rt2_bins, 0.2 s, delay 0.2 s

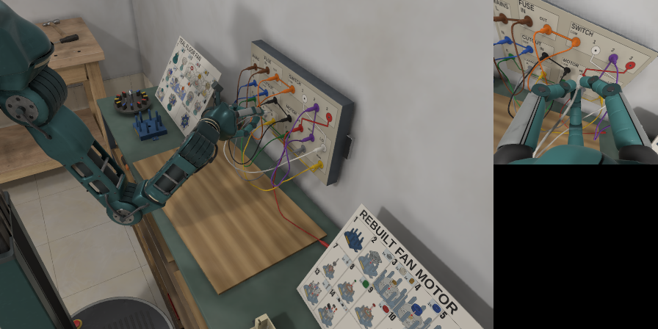R 582 -55 1197, 97 17 -19, 13 -97 -19, 5, tips 0 -8 151, 14 8 155, -7 4 152. Base. Camera 121 -834 1766, 38 67 -63, 88 -48 2

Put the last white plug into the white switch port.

0 147 123 132 128 128 128 255 128 128 128 128 128 128 128 128 128 128 128 128
